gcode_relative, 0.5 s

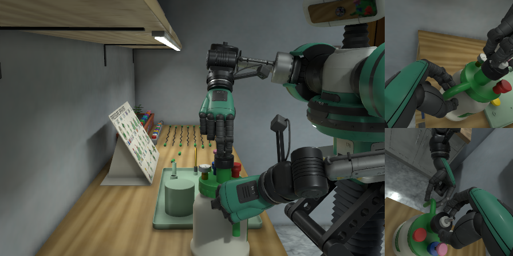R 416 120 270, -1 0 -100, 30 95 0, 34, tips 15 22 124, 24 71 125, 6 71 125, -10 40 63, -22 40 57. L 411 202 180, -22 -78 -58, -98 15 16, 21, tips 15 -29 124, 24 -64 126, 6 -65 125, -10 -41 66, -21 -39 59. Base. Camera 622 859 474, -17 -96 -20, -98 17 1

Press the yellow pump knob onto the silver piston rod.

T1 G91 G1 X-0.6 Y-1.8 Z36.4 A0.0 B0.0 C0.2 S34.4
T1 M100 (ring) 0.0 -0.1 2.7
T1 M100 (little) 1.0 -0.3 1.1
T2 G91 G1 X0.0 Y0.0 Z0.0 A0.0 B0.0 C0.0 S20.6
